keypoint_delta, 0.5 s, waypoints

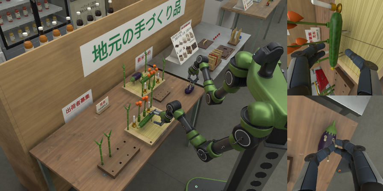R 469 1262 1733, 18 98 9, 98 -16 -15, 0, tips 0 -7 144, 12 8 146, -12 3 145. L 105 1255 1262, -68 57 46, 46 82 -34, 51, tips 0 34 145, 12 -33 146, -12 -33 147. Base. Camera 1372, 2 64 77, 100 -3 0

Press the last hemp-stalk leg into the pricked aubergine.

R501517500501500501501500501t500500500i500499499 L500500500502504499498496502t500500500i500500500m500499500 B500500500
